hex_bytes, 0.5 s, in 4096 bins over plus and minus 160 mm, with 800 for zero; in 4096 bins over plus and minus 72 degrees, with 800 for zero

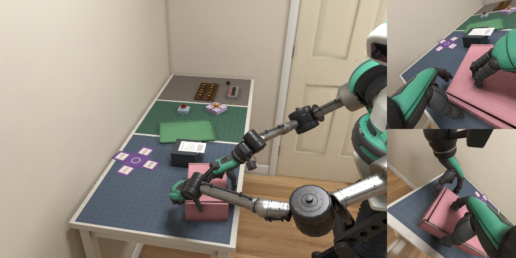R 84 789 903, -2 100 -1, -100 -2 4, 79, tips 15 0 125, 24 93 125, 6 96 125, -10 40 66, -21 39 59. L -25 813 863, 21 95 22, 71 0 -71, 85, tips 15 4 125, 23 -97 125, 6 -97 125, -10 -40 66, -21 -39 59. Base. Camera 888, -1 51 86, 100 2 0

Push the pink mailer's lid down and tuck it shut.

8007FB8278008008003498008008008008008007FE7E38088008008008008008008008008008008008001DA800800800800800800800800800800800800800800800800800800
